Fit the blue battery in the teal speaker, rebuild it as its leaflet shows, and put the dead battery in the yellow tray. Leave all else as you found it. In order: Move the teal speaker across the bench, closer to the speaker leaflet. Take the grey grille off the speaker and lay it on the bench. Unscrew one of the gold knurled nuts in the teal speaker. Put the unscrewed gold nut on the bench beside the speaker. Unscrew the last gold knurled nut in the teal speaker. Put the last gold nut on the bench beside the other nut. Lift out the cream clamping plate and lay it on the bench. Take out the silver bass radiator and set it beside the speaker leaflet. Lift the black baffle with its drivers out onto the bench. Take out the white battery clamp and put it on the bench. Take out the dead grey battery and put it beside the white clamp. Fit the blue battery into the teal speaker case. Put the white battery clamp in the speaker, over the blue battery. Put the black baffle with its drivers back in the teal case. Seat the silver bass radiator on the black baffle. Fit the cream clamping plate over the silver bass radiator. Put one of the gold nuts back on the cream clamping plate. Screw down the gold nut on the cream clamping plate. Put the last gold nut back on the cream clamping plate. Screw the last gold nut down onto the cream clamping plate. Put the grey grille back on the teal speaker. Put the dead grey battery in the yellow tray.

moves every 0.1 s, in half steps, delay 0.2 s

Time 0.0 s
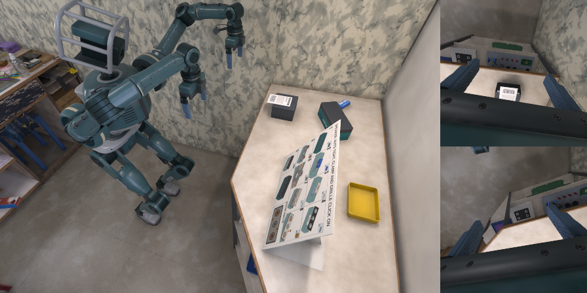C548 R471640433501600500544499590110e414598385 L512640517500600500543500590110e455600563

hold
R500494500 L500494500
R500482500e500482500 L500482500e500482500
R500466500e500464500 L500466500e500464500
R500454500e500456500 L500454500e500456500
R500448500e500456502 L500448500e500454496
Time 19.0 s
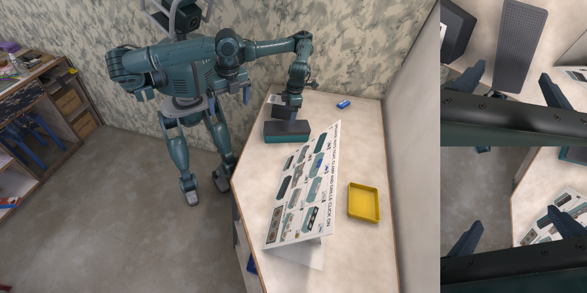C548 R503621406501600500592499540110e428579407 L568671449500600500498500400092e589623521

hold
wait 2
L501500499
hold
hold
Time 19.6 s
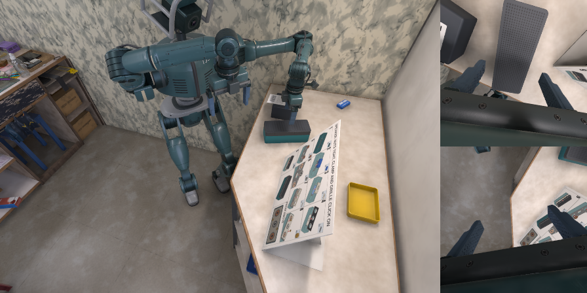C548 R503621406501600500592499540110e428579407 L568671449500600500499500400092e589623521

hold
Re500490508
Re497472523
Re498462535
Re499460540
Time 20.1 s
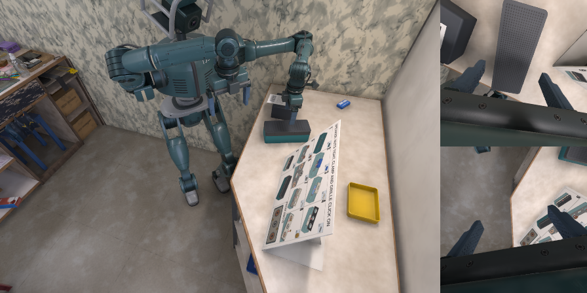C548 R503621406501600500592499540110e428576409 L568671449500600500499500400092e589623521

Re502462542
Re503464544
Re508468545
R505500509504510501500
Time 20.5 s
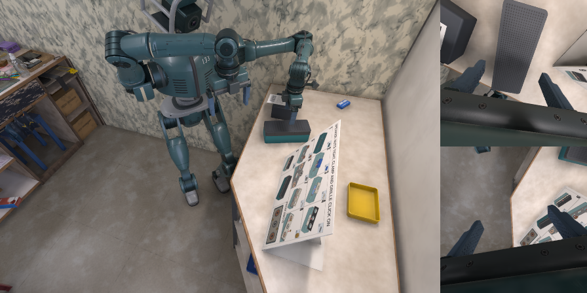C548 R503621406501600500592499540110e428568418 L568671449500600500498500400092e589623521

R512500524513524504500
R525522543523542506500
R537554562532560505500e535520494
R544576569540572504500e527524485
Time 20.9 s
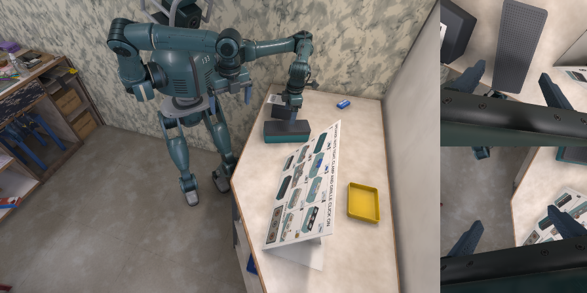C548 R505621410499600506596499528110e433567422 L568671449500600500498500400092e589623521

R547582572542574498500e515524478
R548584570541574491500e499520473
R551586567538576485500e491520473
R553584563537576478500e489520472
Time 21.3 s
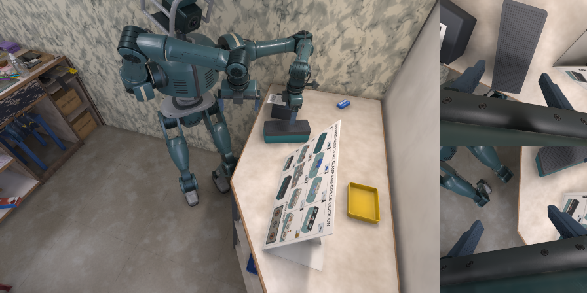C548 R515638425509594534597499475110e437572418 L568671449500600500498500400092e589623521

R554584559534576472500
R551580553529574469500
R547574546523568469500 L500502500
R543570542518562469500
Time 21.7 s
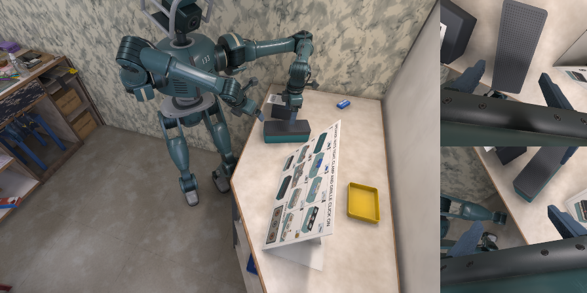C548 R526657439547578542568499426110e436577411 L568670449500600500498500400092e589623521

R538570536513560468500e543586464
R535568530508558468500e554614464
R526562522505552470500e557622476
R518552513500544475500
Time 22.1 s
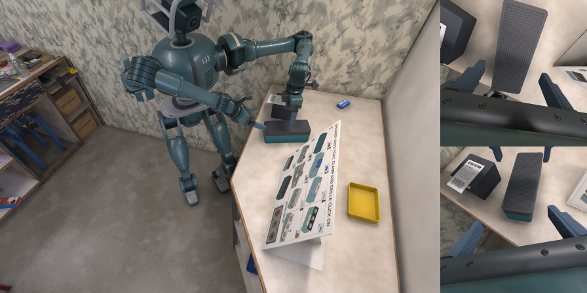C548 R536672447578559521526500403110e445595404 L568671449500600500499500400092e589623521

R508534506500528483500
R503512503
R500500500500502497500
hold
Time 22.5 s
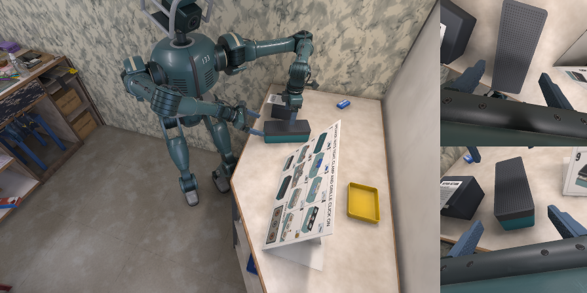C548 R539682450589546499499500400110e453611404 L568671449500600500498500400092e589623521

hold
R504516501500500500490
R510534502e506544497
R520548503e503574492
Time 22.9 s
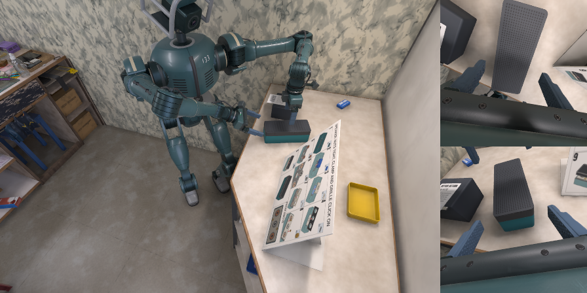C548 R539683450589545499498500400107e453613403 L568671449500600500498500400092e589623521

R531552501e497588491 Le500498500
R540548501e499588499
R544542499e505570509
R540530501e510548513
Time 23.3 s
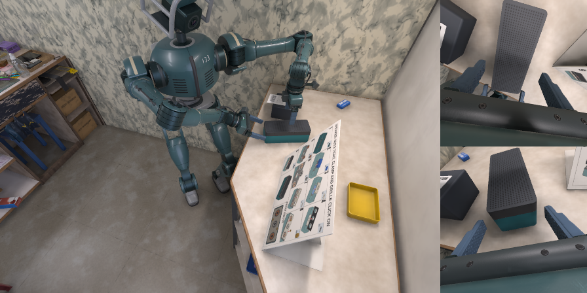C548 R544693450589545499498500400100e454630403 L568671449500600500499500400092e589623521

R530518502500498500488e503540509 L500500500
R514508500e497526503
R504504499
hold
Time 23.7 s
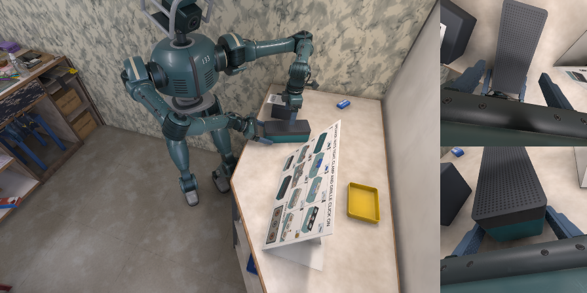C548 R552698450589545499499500400088e455639404 L568671449500600500499500400092e589623521

R500500500500500500460
R500500500500500500460
R500502503500500500460
R500502503500500500490
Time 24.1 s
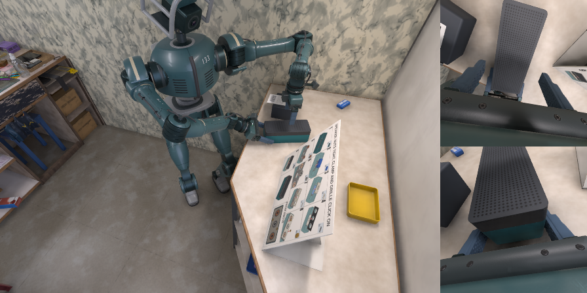C548 R552699449589545499499500400080e455639404 L568671449500600500499500400092e589623521

R499502501500500500490
R499502501500500500490
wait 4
L489512500500500500508
L476524501
L466532502
L463538502
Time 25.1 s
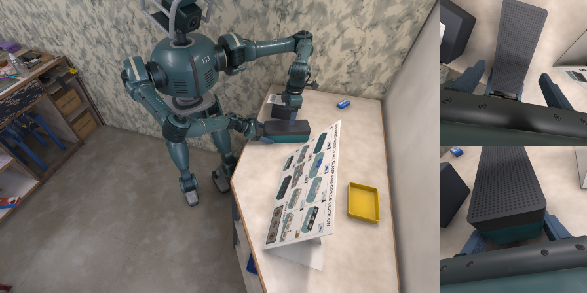C548 R552699449589545499499500400080e455639404 L566672449500600500499500400099e589623521

L476548501
L492552500
L497544500
L500532500500502500487
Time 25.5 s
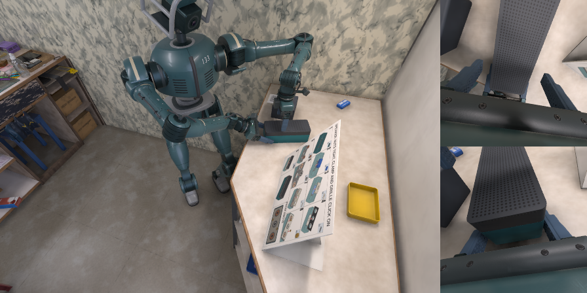C548 R552699449589545499499500400080e455639404 L560683449500600500498500400100e589625519

L500518500
L500506500500500500500
hold
L500500500500500500486
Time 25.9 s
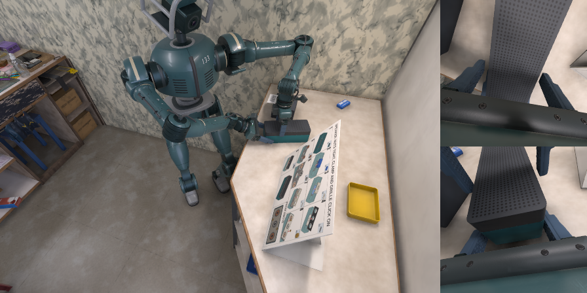C548 R552699449589545499498500400080e455639405 L560688449500600500498500400087e589626518

hold
hold
hold
L500500500500500500492
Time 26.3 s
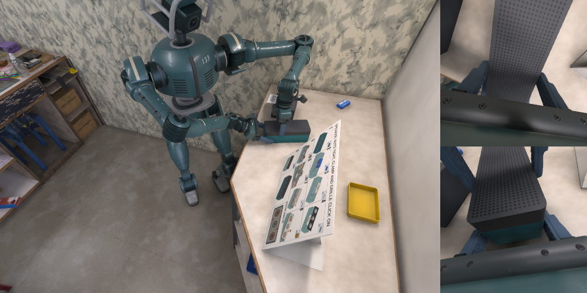C548 R552699449589545499498500400080e455639405 L560688449500600500498500400079e589626518

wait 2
R500506503 L500496500
R500510503 L500492500
R500512503 L501488499
L501488499
L501490499
L501488501
R500506503 L501486501
